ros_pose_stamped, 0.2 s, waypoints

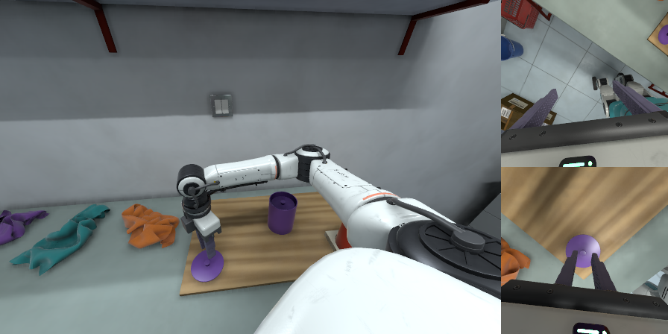R 441 -208 97, -1 -1 -100, -100 9 1, 32. L 330 300 411, 0 0 -100, 0 -100 0, 128. Base. Head -47 31. Camera 131 -66 579, 58 -63 -51, -74 -68 0
right_pose: {position: {x: 0.4413, y: -0.2078, z: 0.0965}, orientation: {x: 0.674, y: -0.739, z: 0.001, w: 0.006}}
right_gripper: {position: 0.0319}
left_pose: {position: {x: 0.3301, y: 0.2998, z: 0.4108}, orientation: {x: -1.000, y: 0.000, z: 0.000, w: 0.000}}
left_gripper: {position: 0.1280}
base: {forward: 0.0000, left: 0.0000, turn_left: 0.000}
head: {pan: -0.826, tilt: 0.539}

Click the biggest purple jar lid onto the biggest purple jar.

right_pose: {position: {x: 0.4431, y: -0.1979, z: 0.0745}, orientation: {x: 0.680, y: -0.733, z: -0.001, w: 0.000}}
left_pose: {position: {x: 0.3298, y: 0.2991, z: 0.4114}, orientation: {x: -1.000, y: 0.000, z: 0.000, w: 0.000}}
base: {forward: 0.0000, left: 0.0000, turn_left: -0.001}
